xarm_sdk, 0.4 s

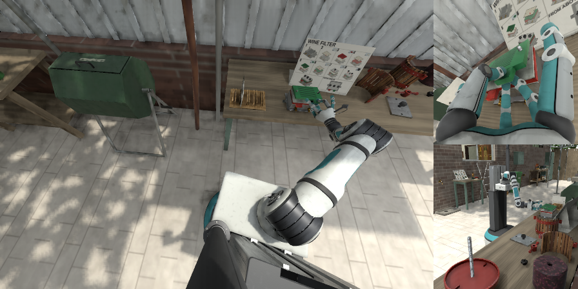R 814 -220 104, 88 48 -2, -5 4 -100, 7, tips 0 -12 146, 89 -29 145, 6 9 146, -7 10 145, -89 -29 145. Base. Camera 2 203 825, 41 13 -90, 29 -96 0
arm.set_servo_cartesian([814.4, -219.9, 104.1, -91.2, 3.4, -61.6])
arm.set_gripper_position(39)
arm.move_thumb(0.0, -11.8, 145.8)
arm.move_index(89.1, -29.0, 145.3)
arm.move_middle(6.4, 9.4, 145.5)
arm.move_ring(-6.6, 9.8, 144.9)
arm.move_little(-89.2, -28.9, 145.5)
base.move(0.0, 0.0, 0.0)

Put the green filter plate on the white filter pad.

arm.set_servo_cartesian([814.2, -219.8, 80.9, -92.2, 1.4, -61.7])
arm.set_gripper_position(83)
arm.move_thumb(0.0, 16.3, 123.8)
arm.move_index(89.0, -29.1, 145.4)
arm.move_middle(-1.6, -13.1, 130.5)
arm.move_ring(1.4, -11.3, 129.9)
arm.move_little(-89.1, -29.0, 145.5)
base.move(-0.1, 0.1, 0.0)
